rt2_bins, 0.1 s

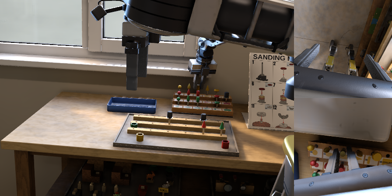R 279 -786 91, 11 -27 -96, -93 -38 0, 19. L 399 64 314, 0 0 -100, 0 -100 0, 110. Base. Camera 259 846 502, 14 -95 -28, -99 -16 4

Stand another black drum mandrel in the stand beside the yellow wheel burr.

0 128 130 135 128 128 128 211 128 128 128 128 128 128 0 128 128 128
